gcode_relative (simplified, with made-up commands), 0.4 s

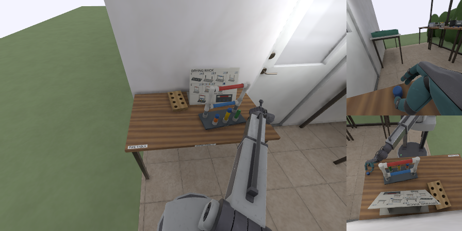R 763 -438 51, 65 -21 -73, -32 -95 -1, 41, tips 15 19 122, 23 76 123, 7 75 123, -8 32 78, -18 32 70. Base. Camera 33 180 776, 67 8 -74, 12 -99 0

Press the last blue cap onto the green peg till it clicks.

G91 G1 X17.9 Y-13.7 Z-27.6 A0.0 B0.0 C0.0 S30.7
M100 (thumb) 0.1 5.0 0.2
M100 (index) -0.6 -7.3 0.0
M100 (middle) 0.0 -4.9 0.0
